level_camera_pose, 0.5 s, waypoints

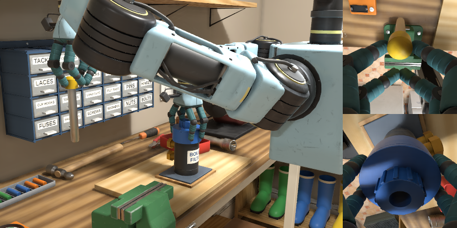R 50 319 1063, 0 100 0, -56 0 83, 70, tips 19 -43 131, 19 44 131, -19 44 131, -19 -43 131. L -194 125 782, 0 100 1, 54 -1 84, 22, tips 19 19 130, 19 -19 131, -19 -6 127, -19 6 127. Base. Camera 474, 0 24 97, 100 -1 0
R512580516500600500444500583070t500500500i500500500m500500500r500500500 L451531445500600501554499584022t500500500i500500500m500500500r500500500 B500500500

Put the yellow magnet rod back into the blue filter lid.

R513580516500600500562500578055t500528496i500456489m500456489r500543490 L452531445500600501554499584007t500487495i498521491m500506497r500494497
